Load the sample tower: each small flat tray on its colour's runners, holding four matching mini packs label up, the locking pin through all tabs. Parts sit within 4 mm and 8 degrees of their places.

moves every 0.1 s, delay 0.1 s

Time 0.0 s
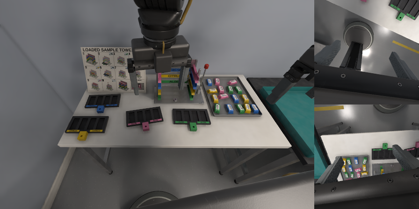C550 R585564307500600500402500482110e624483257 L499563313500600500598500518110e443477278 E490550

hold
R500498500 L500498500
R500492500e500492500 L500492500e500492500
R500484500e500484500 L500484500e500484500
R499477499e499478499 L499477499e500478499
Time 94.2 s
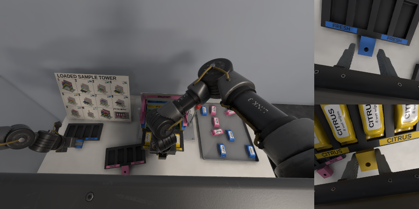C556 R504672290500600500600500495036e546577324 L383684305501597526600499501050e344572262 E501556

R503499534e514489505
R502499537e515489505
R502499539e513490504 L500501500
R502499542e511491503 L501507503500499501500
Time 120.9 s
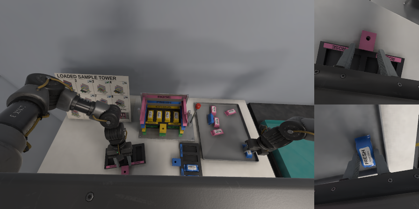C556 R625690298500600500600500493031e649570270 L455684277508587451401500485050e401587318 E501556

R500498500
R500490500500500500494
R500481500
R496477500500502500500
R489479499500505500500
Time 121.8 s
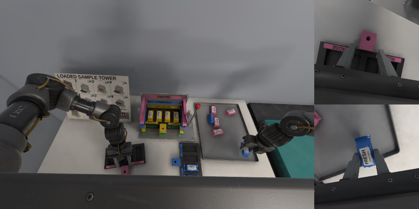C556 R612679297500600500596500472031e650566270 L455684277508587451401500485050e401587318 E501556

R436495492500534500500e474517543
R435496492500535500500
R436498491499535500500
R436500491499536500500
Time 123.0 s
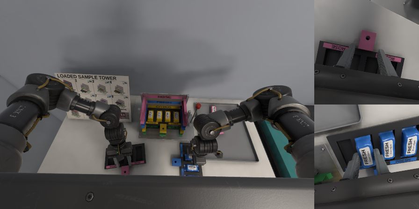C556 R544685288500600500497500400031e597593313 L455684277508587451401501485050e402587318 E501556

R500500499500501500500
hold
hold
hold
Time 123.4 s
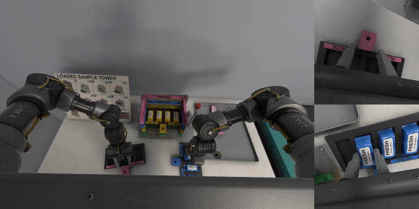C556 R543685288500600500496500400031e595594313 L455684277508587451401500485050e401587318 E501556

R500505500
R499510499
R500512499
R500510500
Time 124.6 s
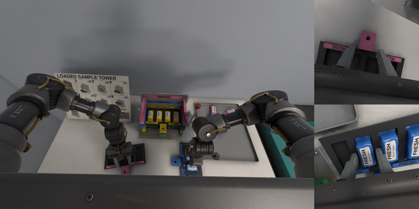C556 R543690288500600500496500400040e596597311 L455684277508587451401500485050e402587318 E501556

R500486500
R501490501500499500500
R505489506500495500500
R513486514500488499503
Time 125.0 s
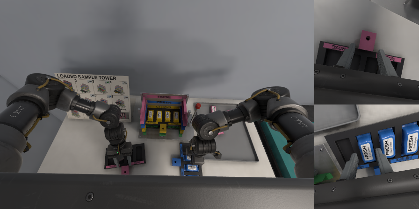C556 R544685288500600500497500400040e596594313 L455684277508587451401501485050e402587318 E501556

R525483527500477499500
R536482538499467498500e535464499
R542482545499461498500e537460496
R544483547500460498500
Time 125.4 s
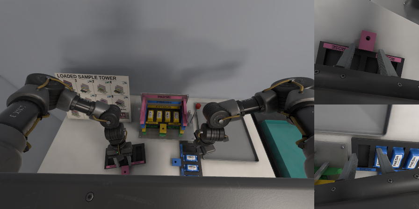C556 R555677301502600500533499406043e605584313 L455684277508587451401501485050e402587318 E501556

R544485548501460498500
R542489548501460498500
R537499548501462499500
R531509549500465500500
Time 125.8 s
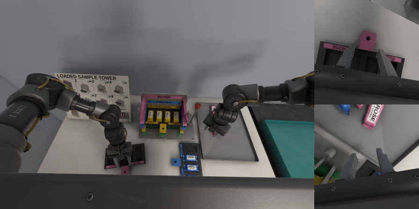C556 R572672321504600502578498438043e618570309 L455684277508587451401501485050e401587318 E501556

R524517553499466501500e495496505
R516520554498467502500
R510517545498473502500
R505511530499481502500
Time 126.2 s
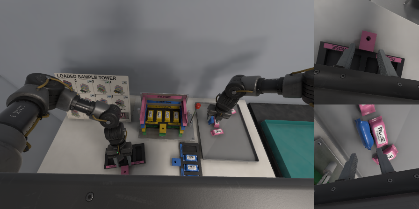C556 R581679342501600501598499480043e617569311 L455684277508587451401500485050e401586318 E501556

R502506515500490501500
hold
hold
hold
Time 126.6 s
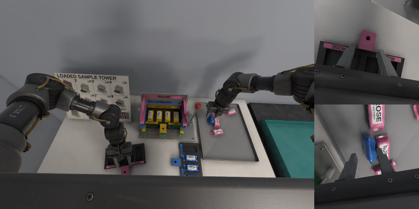C556 R582681348500600500600500493043e612570314 L455684277508587451401500485050e401586318 E501556

hold
R502506499500503500500
R504511498499506500500
R504513498499505500500
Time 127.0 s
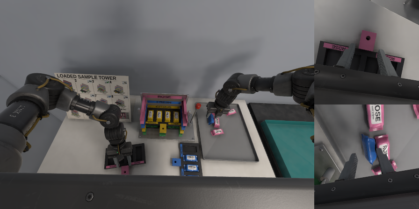C556 R583683347500600500599500490043e613571313 L455684277508587451401501485050e402586318 E501556

R501510500500503500500
R496506501
R490501502
R487498502
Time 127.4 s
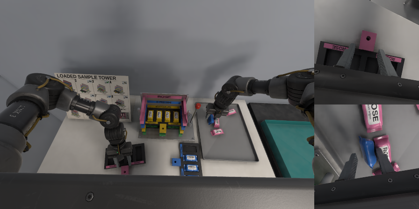C556 R582686347500600499599500486043e611574313 L455684277508587451401500485050e401586318 E501556

R486496501
R487497501
R487498502
R487499502
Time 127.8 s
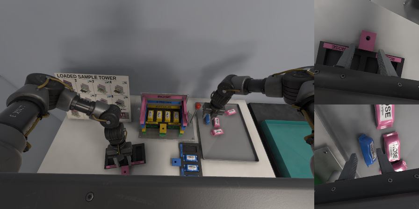C556 R577685348500600500599500486043e609574315 L455684277508587451401500485050e402586318 E501556

R487499502
R488500502
R490499502
R498497500
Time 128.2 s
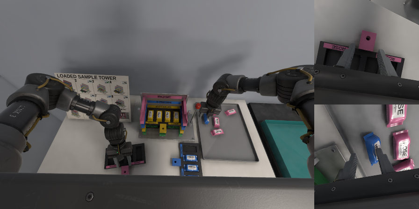C556 R571685349500600500599500486043e605575316 L455684277508587451401500485050e402586318 E501556

R506495499
R513496498
R514498498
R509499498
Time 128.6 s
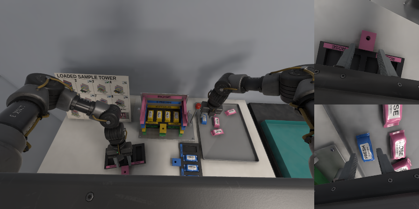C556 R574684348500600500599500486043e606574316 L455684277508587451401501485050e401586318 E501556

hold
R500500500
hold
hold
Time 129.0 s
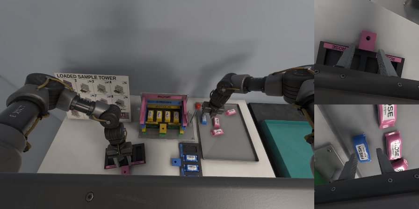C556 R576683348500600500599500486043e608573315 L455684277508587451401501485050e402586318 E501556

R495505500
R491511501500501499500
R492515501
R496515501
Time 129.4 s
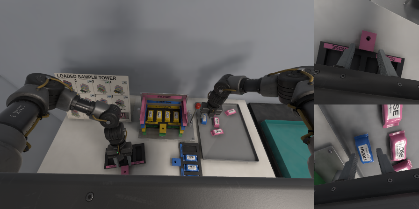C556 R573686349500600499599499485043e606575316 L455684277508587451401500485050e401586318 E501556

R499510500
R500504499501500500483
hold
hold
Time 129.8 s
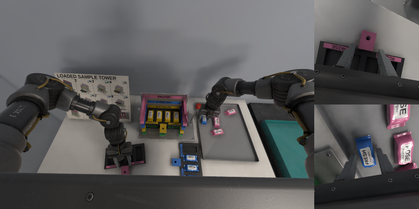C556 R573690348501600500599499485041e604578316 L455684277508587451401500485050e401586318 E501556

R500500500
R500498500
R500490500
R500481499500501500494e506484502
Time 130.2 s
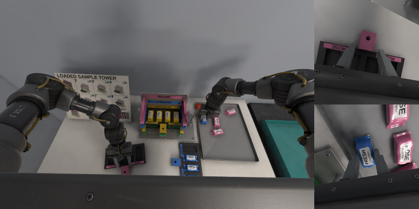C556 R573689348501600500599499485031e604578316 L455684277508587451401501485050e402586318 E501556

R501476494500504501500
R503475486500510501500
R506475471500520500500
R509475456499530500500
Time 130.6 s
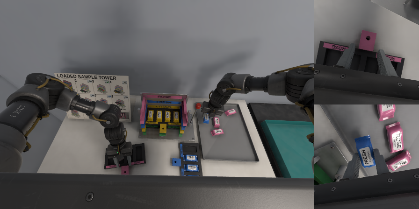C556 R574680344500600501597500475031e610572315 L455684277508587450401501485050e402586318 E501556

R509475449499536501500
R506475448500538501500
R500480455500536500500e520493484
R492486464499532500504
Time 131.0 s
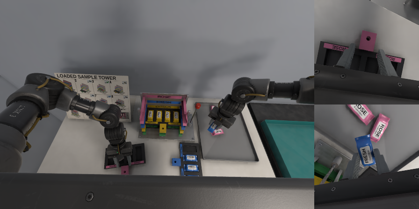C556 R577669324500600501572501431032e624568305 L455684277508587451401500485050e401586318 E501556

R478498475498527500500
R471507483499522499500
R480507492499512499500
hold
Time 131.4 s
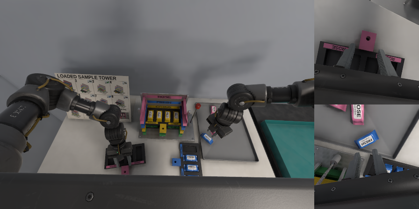C556 R569669314501600500544500410026e623570306 L455685277508587451401500485050e402587318 E501556

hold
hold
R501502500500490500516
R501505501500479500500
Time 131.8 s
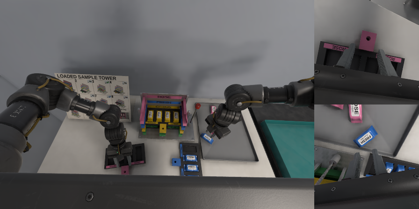C556 R568670314501600500544499410026e621571307 L455684277508587451401500485050e401587318 E501556

R501508501500470500500
R502510501500465500500
R502510500500462500500
R503510500500462501500e499501500
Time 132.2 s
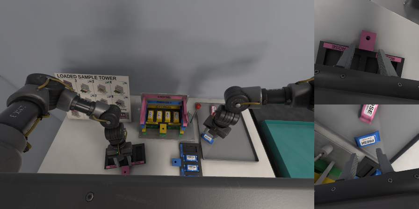C556 R569673315501600500578499437042e621573307 L455685277508587451401501485050e402587318 E501556

R502510501500462501500e500499501
R502509502501462500500
R502509501501461500500
R503510500500462500500
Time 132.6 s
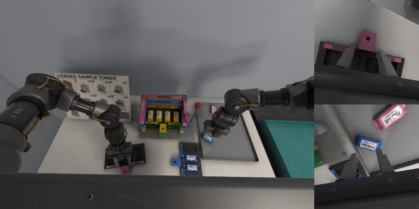C556 R570677315500600501599500487042e620573307 L455684277508587451401500485050e401587318 E501556

R503510500500462500500
R503509501500462500500
R502509501500462500500e496499503
R502509501500463500500e497498503
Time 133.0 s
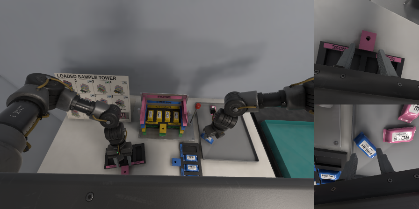C556 R571681315500600500591500541042e620574307 L455684277508587451401500485050e401587318 E501556

R502508501500468500500e497498503
R501506500500475500500
R501503500500486500500
hold
